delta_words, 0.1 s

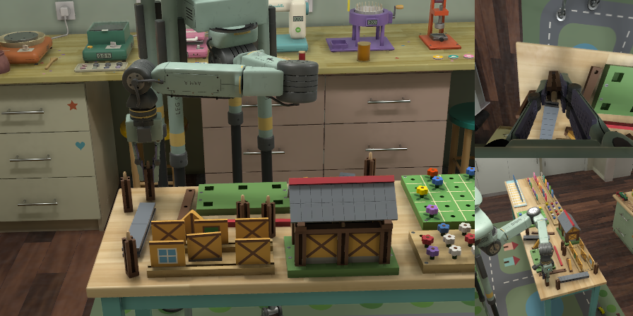R -241 758 1607, 0 100 0, 100 0 9, 21. Base. Camera 831, -1 41 91, 100 3 0

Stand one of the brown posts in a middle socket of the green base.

R up 6 tipaway 0 close 12
